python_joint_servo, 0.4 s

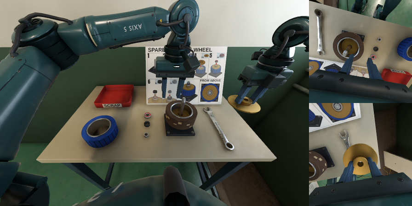R joints 129 51 -119 97 -67 90 32, 460 -282 145, 0 0 -100, 14 -99 0, 42. L joints 111 13 -87 88 -69 99 -95, 420 -4 172, -1 1 -100, -14 99 1, 40. Torso joints 245. Base. Head 8 40. Camera 114 12 383, 76 11 -64, 14 -99 0
right.servo_j([2.256, 0.893, -2.080, 1.697, -1.161, 1.573, 0.556])
right.gripper.move(0.042)
left.servo_j([1.935, 0.226, -1.517, 1.533, -1.213, 1.720, -1.660])
left.gripper.move(0.040)
torso.move(0.245)
base.move(0.000, 0.000, 0.000)
head.move(0.142, 0.698)

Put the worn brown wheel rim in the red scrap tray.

right.servo_j([2.257, 0.893, -2.080, 1.696, -1.162, 1.574, 0.555])
right.gripper.move(0.032)
left.servo_j([1.920, 0.230, -1.525, 1.549, -1.226, 1.705, -1.655])
